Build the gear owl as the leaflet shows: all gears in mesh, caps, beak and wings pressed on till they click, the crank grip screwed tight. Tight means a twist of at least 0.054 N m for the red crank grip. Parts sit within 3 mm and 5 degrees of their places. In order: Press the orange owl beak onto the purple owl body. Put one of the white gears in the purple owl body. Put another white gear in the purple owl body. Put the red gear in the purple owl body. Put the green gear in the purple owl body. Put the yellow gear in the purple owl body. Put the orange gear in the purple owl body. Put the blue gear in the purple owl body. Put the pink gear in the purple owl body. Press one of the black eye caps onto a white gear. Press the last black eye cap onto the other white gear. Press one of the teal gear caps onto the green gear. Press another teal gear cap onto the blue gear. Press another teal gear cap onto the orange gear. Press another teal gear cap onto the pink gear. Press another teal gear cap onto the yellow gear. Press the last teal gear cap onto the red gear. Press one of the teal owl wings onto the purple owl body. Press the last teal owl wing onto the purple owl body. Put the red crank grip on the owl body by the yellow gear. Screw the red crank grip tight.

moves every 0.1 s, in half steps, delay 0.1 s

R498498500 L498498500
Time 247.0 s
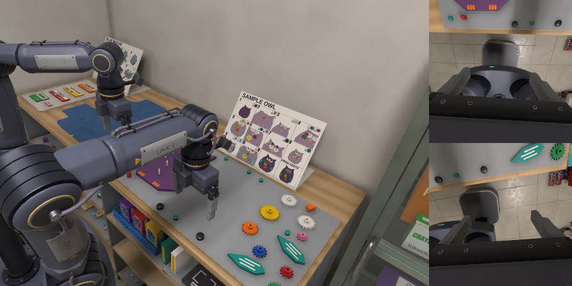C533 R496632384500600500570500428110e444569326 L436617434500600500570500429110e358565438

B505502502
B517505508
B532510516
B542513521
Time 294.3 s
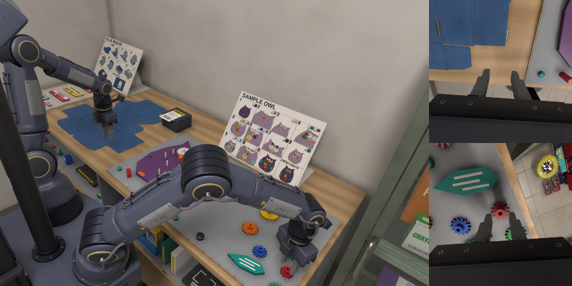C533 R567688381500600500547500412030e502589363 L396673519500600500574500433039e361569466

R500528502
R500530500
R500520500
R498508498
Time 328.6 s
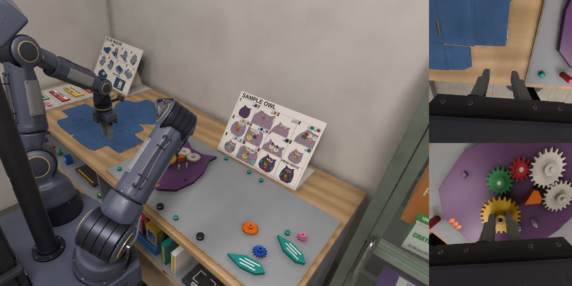C533 R462682500500600500594500533018e480598427 L396673519500600500574500433039e360569466

hold
hold
R498498498500500502500
R498500496500502502500
R498506496
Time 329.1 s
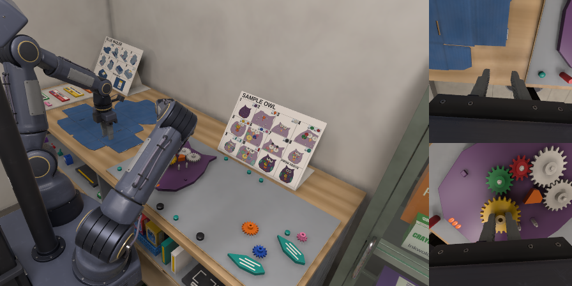C533 R462682499500600500594500533018e480598427 L396673519500600500574500433039e360569466

R500512496
R500514498
R500514498
hold
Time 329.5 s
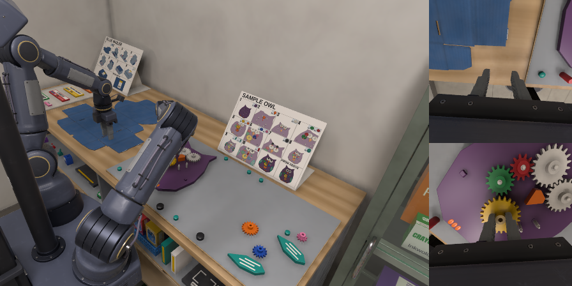C533 R462685499499600500595501532018e481599428 L396673519500600500574500433039e360569466

hold
R500498498
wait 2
R500508498
R500518498
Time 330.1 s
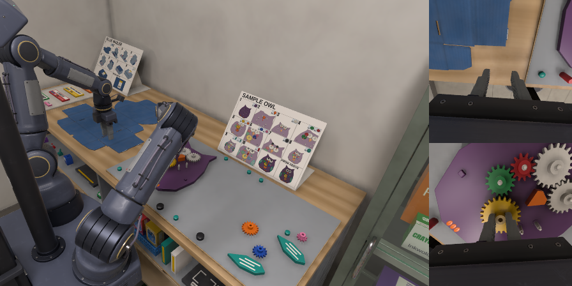C533 R462686499499600500595501532018e481599428 L396673519500600500574500433039e360569466

R500520498
R500512498500500500510
R500506496500500500508
hold
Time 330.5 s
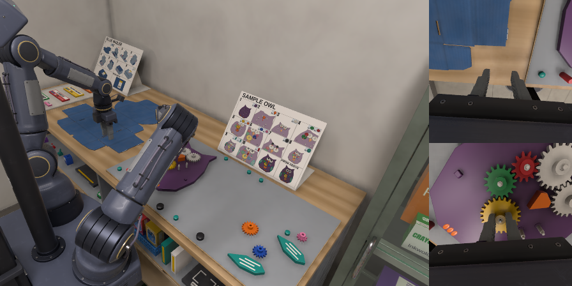C533 R462689499499600500595501532018e481600429 L396673519500600500574500433039e360569466

hold
R500496498
R500482498
R500466496500500500504
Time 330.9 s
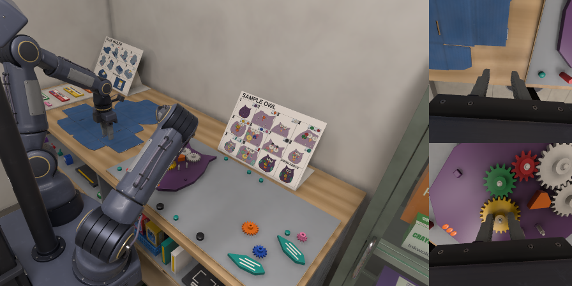C533 R462689499499600500595501532026e481600429 L396673519500600500574500433039e360569466

R509454487500502500500
R525452475500508500500
R550464449500514500500
R570484429500518500500
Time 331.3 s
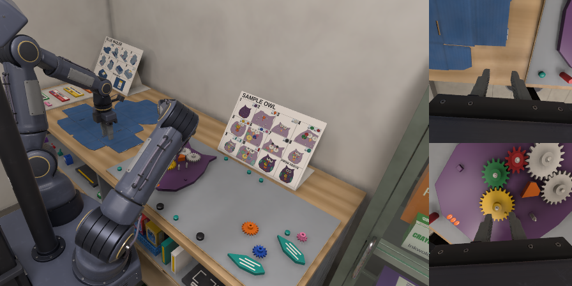C533 R466681496500600500596501529030e481596425 L396673519500600500574500433039e360569466

R581496418500520500500
R583498419500520500500e538476426
R584498417500520500500e534478425
R584498417500520500500e528480427
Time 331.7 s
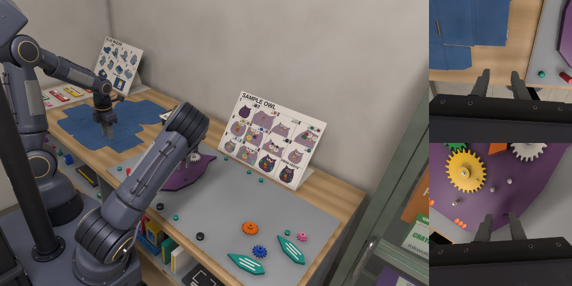C533 R482680480499600500599501515030e489590410 L396673519500600500574500433039e360569466

R582498417500520500500e520482430
R581500418500520500500e516484431
R581500418500520500500e513488437
R581498418498520500500e511490441
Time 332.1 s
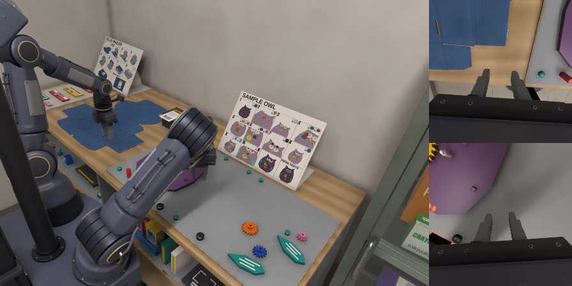C533 R499680463499600501600501501030e493586395 L396673519500600500574500433039e360569466

R584498417498520500500
R579498422500520500500
R581500418500520500500
R579500420500520498500
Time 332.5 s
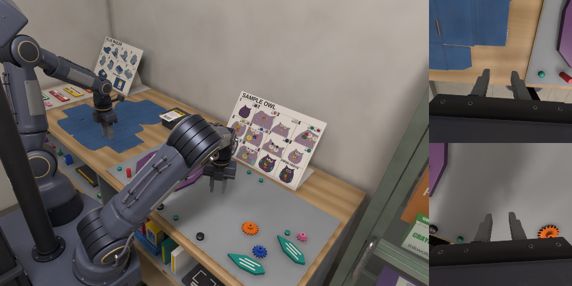C533 R516680447499600500599501486030e495583383 L396673519500600500574500433039e360569466

R583498419500520498500
R579498422500520500500
R579504420500520500500
R577514422500520500500
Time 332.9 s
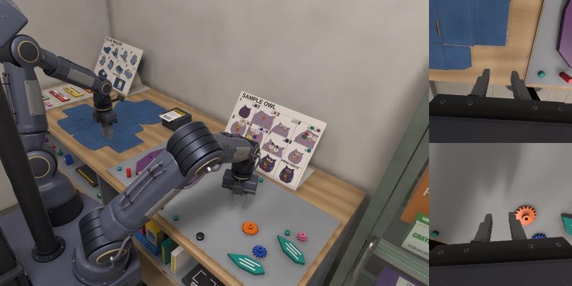C533 R533680431499600500596501472030e495583374 L396673519500600500574500433039e360569466

R557530444500516500500
R530540469498510500500
R509532487
R502514496500502498500
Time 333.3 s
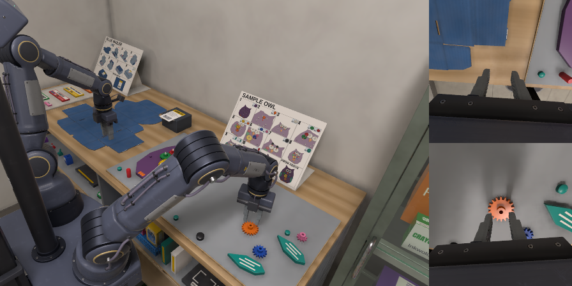C533 R544686421499600500593501463030e499586371 L396673519500600500574500433039e360569466

hold
hold
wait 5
R496498502
hold
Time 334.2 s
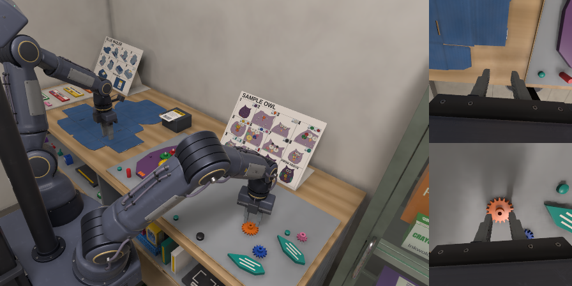C533 R544687421500600500593500463030e499586371 L396673519500600500574500433039e360569466

hold
hold
R500516500
R500532500
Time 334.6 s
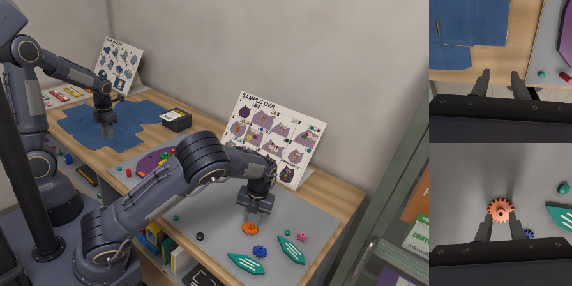C533 R544687421500600500593500463030e499586372 L396673519500600500574500433039e360569466

R500532500
R500520498
hold
R498502498
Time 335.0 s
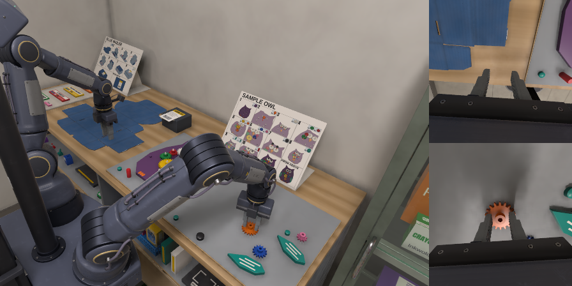C533 R544693421500600500593500463030e502589373 L396673519500600500574500433039e360569466

hold
R498498500500500500470
hold
hold
hold
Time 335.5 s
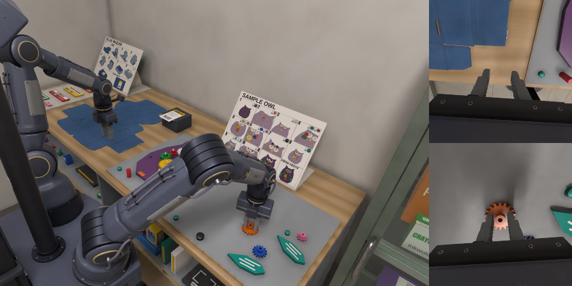C533 R544693421500600500593500463019e502589373 L396673519500600500574500433039e360569466

hold
hold
R498494498
R498482498
R496464502
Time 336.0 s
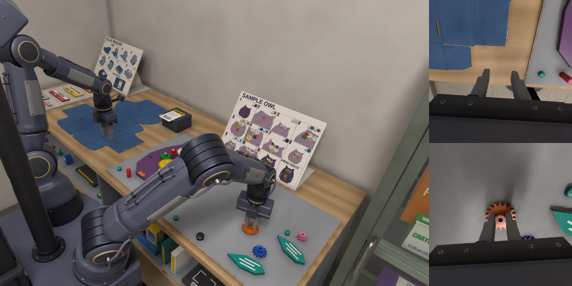C533 R544693421500600500593500463018e502589373 L396673519500600500574500433039e360569466

R489446507
R470438521
R445440538
R424456554e475478507
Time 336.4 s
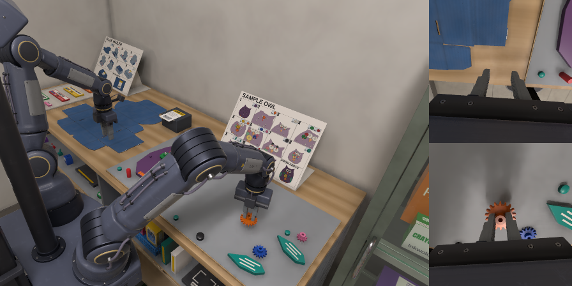C533 R540682424500600501593500463018e497585372 L396673519500600500574500433039e360569466

R413478561e482486514
R408490564
R408498564
R408498564
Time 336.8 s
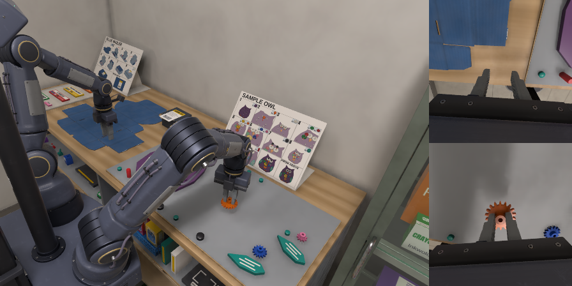C533 R523678437500600500593500462018e493581374 L396673519500600500574500433039e361569466

R411500563
R411498563
R410498564
R408498566
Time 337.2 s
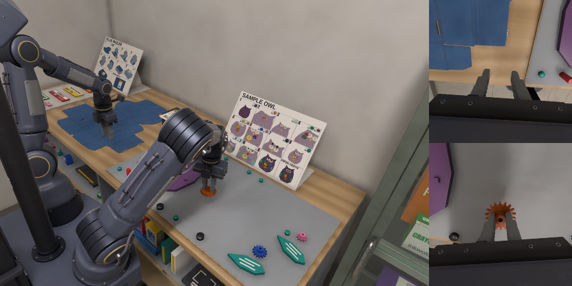C533 R504678450500600500593500462018e490580382 L396673519500600500574500433039e361569466

R411498563
R408498564
R408498564
R408500564e483514563
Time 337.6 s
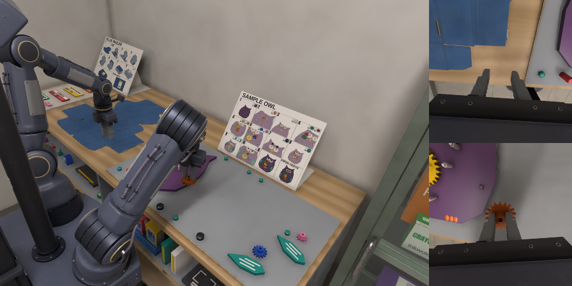C533 R485678464500600500593500463018e487580393 L396673519500600500574500433039e361569466

R411500563e481516564
R411500563e475516566
R413498563
R424506554
